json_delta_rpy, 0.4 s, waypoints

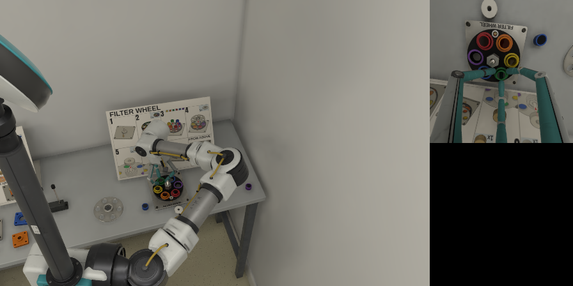R 582 -131 41, 0 0 -100, 4 100 0, 29, tips 0 -22 199, 17 10 199, -17 10 199. Base. Camera -454 -385 1531, 64 3 -76, 8 -100 4

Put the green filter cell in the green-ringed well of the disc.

{"arm": {"position": {"x": -0.5, "y": 0.3, "z": 5.6}, "rotation": {"roll": 0.0, "pitch": -0.1, "yaw": -0.1}, "grip": 0.19, "thumb": {"thumb_x": 0.0, "thumb_y": -0.5, "thumb_z": -0.1}, "index": {"index_x": 4.5, "index_y": 2.3, "index_z": 0.9}, "middle": {"middle_x": -1.7, "middle_y": 1.3, "middle_z": 0.1}}, "base": {"forward": 0.1, "left": -0.1, "turn_left": 0.0}}
